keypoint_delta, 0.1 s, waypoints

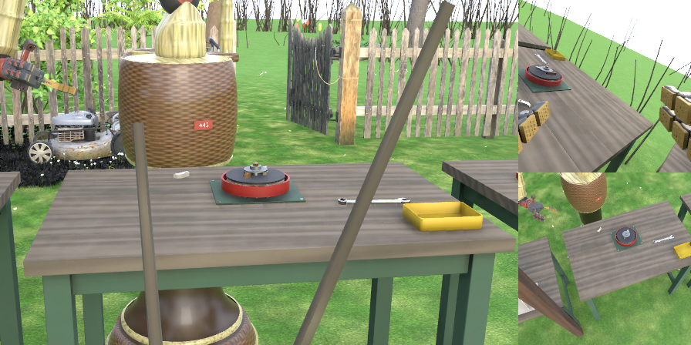R -522 213 1609, 75 7 -65, -57 -42 -71, 132. Base. Camera 455, 0 27 96, 100 -2 0

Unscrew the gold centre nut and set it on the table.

R500500500500500500500499501 B535503500
